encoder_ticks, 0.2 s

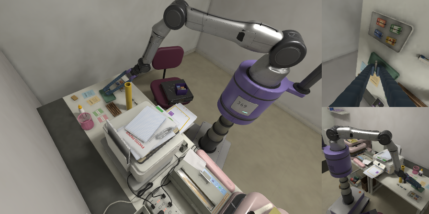R joints 79 84 78 -39 -32 -40, 352 -973 47, 45 -58 -68, 10 79 -61, 6. Torso joints 370. Camera 981 -190 1069, -58 -25 -78, -52 84 12
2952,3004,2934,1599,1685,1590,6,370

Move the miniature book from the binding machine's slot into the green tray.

2951,3008,2932,1605,1683,1585,6,370
